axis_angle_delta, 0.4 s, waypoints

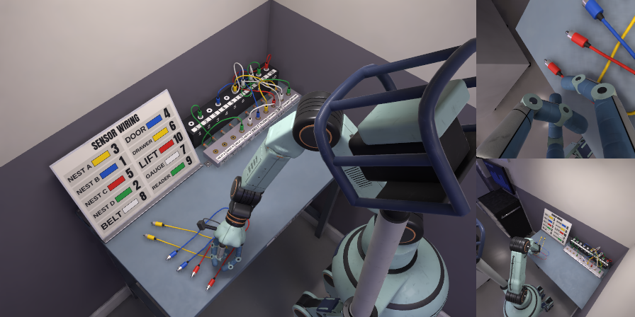R 286 361 53, -16 62 -77, 18 -75 -64, 26, tips 0 29 102, 15 8 147, -15 8 147. Base. Camera -89 673 1240, 41 -43 -80, -72 -70 0

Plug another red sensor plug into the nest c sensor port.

position: -0.3 2.6 -4.2; rotation: 0.87 -0.47 -0.12 0.8; gripper: 2.6; thumb: 0.0 0.0 0.0; index: 0.1 0.1 -0.1; middle: -0.1 0.1 0.1
